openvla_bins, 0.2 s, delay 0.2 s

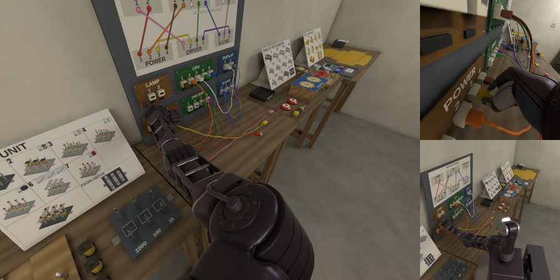R -196 -95 841, -31 33 89, 76 -48 44, 5, tips 12 28 104, 13 54 105, 6 38 52, -9 36 47, -18 35 43. Base. Head -63 43. Camera 1478, 0 -73 -68

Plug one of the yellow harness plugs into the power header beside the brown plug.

128 129 129 135 123 133 0 128 128 128 128 128 128 128 128 128 128 128 128 128 128 128 128 128 128 128 128
